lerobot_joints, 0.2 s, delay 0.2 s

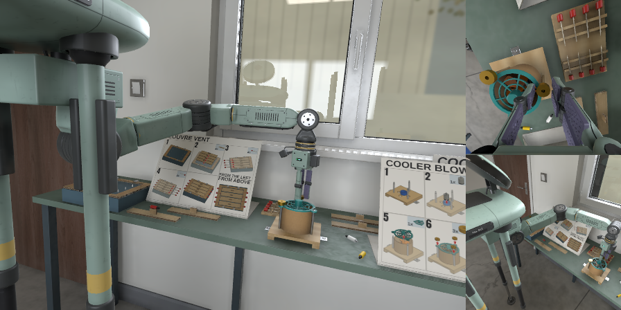R joints 15 104 95 71 76 90 -160, 613 -484 853, 0 0 -100, 96 -28 0, 30. Torso joints 590. Base. Camera -302 -538 1114, 94 30 -16, 32 -95 6
{"j1.pos": 15.4, "j2.pos": 103.7, "j3.pos": 94.8, "j4.pos": 71.5, "j5.pos": 75.7, "j6.pos": 89.9, "j7.pos": -159.8, "grip.pos": 25, "t1.pos": 590.3, "forward.pos": 0.0, "left.pos": 0.0, "turn_left.pos": 0.0}

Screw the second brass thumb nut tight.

{"j1.pos": 15.1, "j2.pos": 102.7, "j3.pos": 93.4, "j4.pos": 71.7, "j5.pos": 77.0, "j6.pos": 90.7, "j7.pos": -134.6, "grip.pos": 13, "t1.pos": 590.3, "forward.pos": 0.0, "left.pos": 0.0, "turn_left.pos": 0.0}
